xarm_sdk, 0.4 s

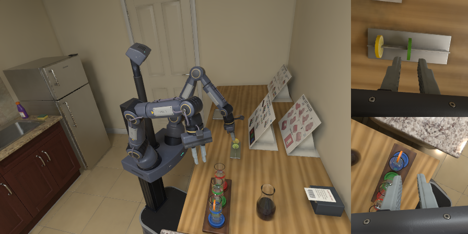R 550 -275 434, 16 -14 -98, -64 -77 0, 22. L 438 340 115, 20 7 -98, 35 -94 0, 24. Base. Camera 908 -803 991, -57 67 -48, 80 59 -13
right.set_servo_cartesian([550.5, -274.9, 433.9, -179.9, -12.2, -40.0])
right.set_gripper_position(172)
left.set_servo_cartesian([437.5, 340.0, 114.8, -179.8, -12.1, 20.2])
left.set_gripper_position(186)
base.move(0.0, 0.0, 0.0)

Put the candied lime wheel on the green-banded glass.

right.set_servo_cartesian([550.5, -274.3, 433.3, -179.9, -12.2, -40.0])
left.set_servo_cartesian([441.6, 342.0, 104.3, -179.8, -12.1, 20.2])
base.move(0.0, 0.2, 0.0)
